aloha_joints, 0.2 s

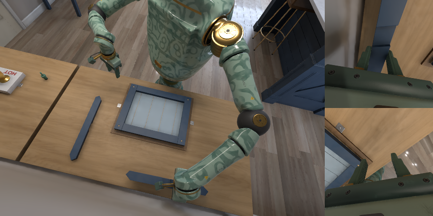R joints 55 32 -67 118 109 -132 114, 365 -117 128, 0 0 -100, 17 -99 0, 56. L joints 68 66 -82 70 108 -84 -20, 461 524 74, 1 2 -100, -76 -65 -2, 35. Torso joints 412. Base. Camera 560 435 794, -36 -29 -89, -77 63 10
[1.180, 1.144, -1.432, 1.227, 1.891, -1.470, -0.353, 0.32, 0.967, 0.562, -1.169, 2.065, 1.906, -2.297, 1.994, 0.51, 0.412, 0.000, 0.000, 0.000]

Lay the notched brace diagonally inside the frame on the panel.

[1.187, 1.215, -1.450, 1.455, 1.869, -1.492, -0.114, 0.22, 0.967, 0.562, -1.169, 2.066, 1.906, -2.297, 1.994, 0.51, 0.412, 0.000, 0.000, 0.000]
